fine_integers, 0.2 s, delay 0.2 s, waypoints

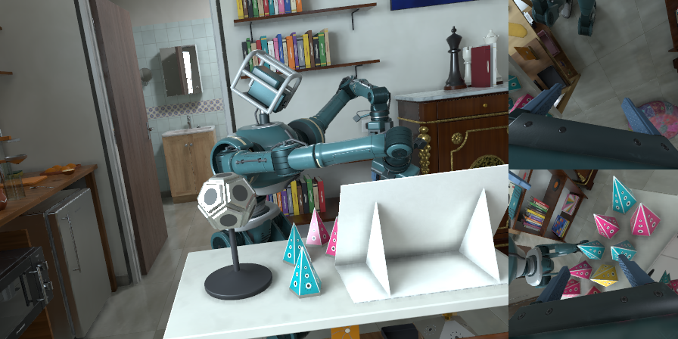R 568 -138 175, -36 56 -74, 90 1 -43, 89. L 371 248 197, 0 0 -100, 0 100 0, 110. Base. Camera 1030 -1211 512, -65 73 -21, 76 64 -12
56827,-13801,17537,-18105,-15931,-1405,8900,37122,24770,19740,-29,31414,-4,11000,0,0,0

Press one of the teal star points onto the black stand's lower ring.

59301,-13103,14111,-21110,-15400,-4280,8900,37107,24738,19737,-27,31409,1,11000,22,-9,4
